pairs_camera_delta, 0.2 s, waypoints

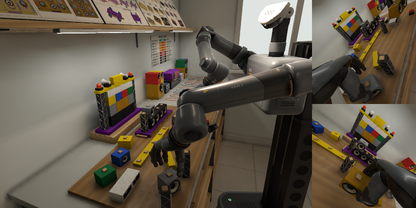R 204 22 989, 5 94 33, -87 -12 48, 45, tips 17 15 124, 26 76 125, 6 77 125, -15 77 121. L 49 201 617, 5 94 34, 58 24 -78, 62, tips 17 -7 124, 27 -86 125, 6 -86 125, -16 -86 121. Base. Camera 508, -5 -94 -34

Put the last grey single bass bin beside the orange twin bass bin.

R: position x=-39 y=-43 z=+9 rotation rx=+0.0 ry=-0.9 rz=-0.3 grip=-15 thumb thumb_x=+1 thumb_y=+19 thumb_z=-3 index index_x=-1 index_y=-10 index_z=-1 middle middle_x=+0 middle_y=-6 middle_z=-1 ring ring_x=+0 ring_y=-3 ring_z=+0 | L: position x=+0 y=+0 z=+0 grip=+1 thumb thumb_x=+0 thumb_y=+0 thumb_z=+0 index index_x=+0 index_y=+0 index_z=+0 middle middle_x=+0 middle_y=+0 middle_z=+0 ring ring_x=+0 ring_y=+0 ring_z=+0
